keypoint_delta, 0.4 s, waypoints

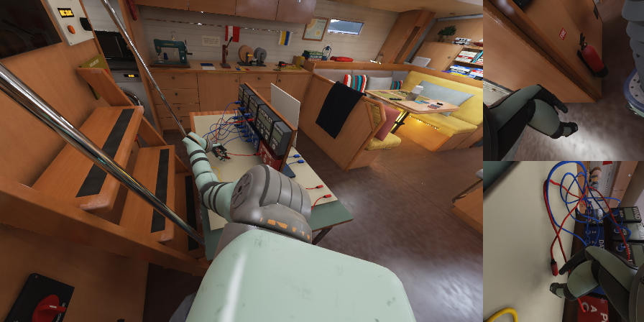R -43 557 647, 64 76 -14, 31 -9 95, 11, tips 13 23 104, 13 55 105, 6 37 62. L -193 878 -379, 0 100 0, 89 0 -46, 13, tips 13 -21 105, 13 -57 105, 5 -37 62. Base. Head -72 40. Camera 1416, 6 66 75, 100 -8 0

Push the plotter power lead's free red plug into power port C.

R507507521497503497500502506t500500500i500500500m500500499 L500500500505500497496500501t500500500i501499500m500500500 B500500500
